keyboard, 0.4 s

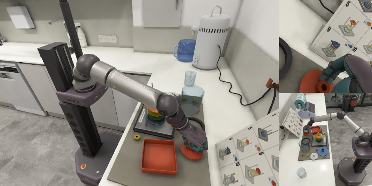R 197 523 347, 2 100 -1, 93 -2 -36, 21, tips 15 28 124, 23 63 125, 6 63 125, -10 43 56, -22 42 51. Base. Camera 567, -3 57 82, 100 5 0

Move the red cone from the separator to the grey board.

> f5 x15
